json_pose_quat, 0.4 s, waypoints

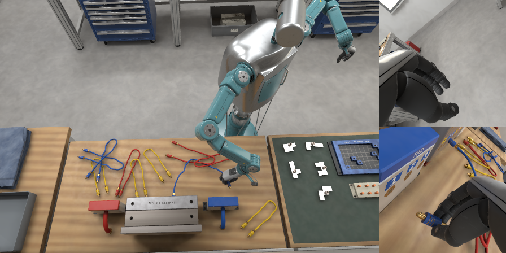R 333 -529 81, 11 -5 -99, -64 -77 -3, 10, tips 12 35 123, 21 59 125, 6 60 126. L 273 504 239, -1 0 -100, -34 -94 0, 28, tips 15 -25 125, 21 -69 125, 4 -68 125. Base. Camera 453 -884 1354, -36 29 -89, 65 76 -2
{"right": {"position": [0.333, -0.529, 0.081], "rotation": [0.004, 0.939, -0.339, 0.059], "gripper": 0.010, "thumb": [0.012, 0.035, 0.123], "index": [0.021, 0.059, 0.125], "middle": [0.006, 0.060, 0.126]}, "left": {"position": [0.273, 0.504, 0.239], "rotation": [0.000, -0.985, 0.173, 0.004], "gripper": 0.028, "thumb": [0.015, -0.025, 0.125], "index": [0.021, -0.069, 0.125], "middle": [0.004, -0.068, 0.125]}, "base": [0.000, 0.000, 0.000]}

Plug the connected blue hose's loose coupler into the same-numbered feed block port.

{"right": {"position": [0.340, -0.534, 0.081], "rotation": [0.003, 0.931, -0.361, 0.052], "gripper": 0.000, "thumb": [0.020, 0.072, 0.104], "index": [0.020, 0.033, 0.112], "middle": [0.005, 0.045, 0.119]}, "left": {"thumb": [0.015, -0.026, 0.125], "index": [0.022, -0.068, 0.125], "middle": [0.004, -0.068, 0.126]}}
